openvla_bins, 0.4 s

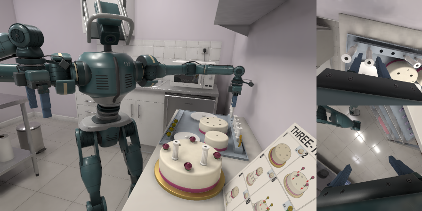R -367 10 539, -4 95 30, 76 22 -61, 110. L 481 -9 1110, -4 95 30, -30 27 -91, 40. Base. Camera 438, 4 -95 -30

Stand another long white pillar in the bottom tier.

128 128 128 128 128 128 255 128 129 128 128 128 128 39 128 128 128
